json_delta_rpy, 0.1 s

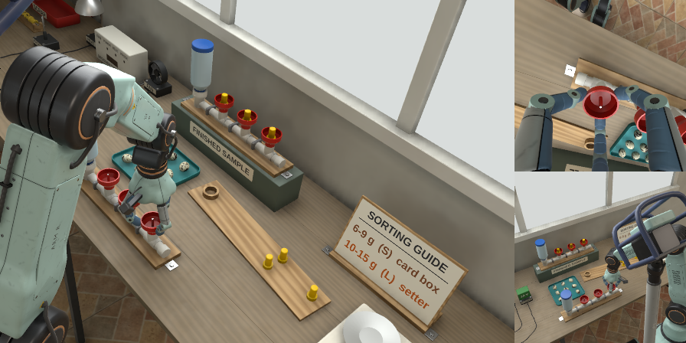R 303 201 84, 1 1 -100, 4 100 1, 45, tips 0 -30 145, 27 16 145, -26 15 145. Base. Camera -85 -510 927, 53 56 -64, 79 -60 12

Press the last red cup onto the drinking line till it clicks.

{"arm": {"position": {"x": 0.0, "y": 0.0, "z": 3.9}, "grip": 0.21, "thumb": {"thumb_x": 0.0, "thumb_y": -1.0, "thumb_z": 1.0}, "index": {"index_x": 2.0, "index_y": 1.0, "index_z": 2.0}, "middle": {"middle_x": -1.0, "middle_y": 0.0, "middle_z": 2.0}}}
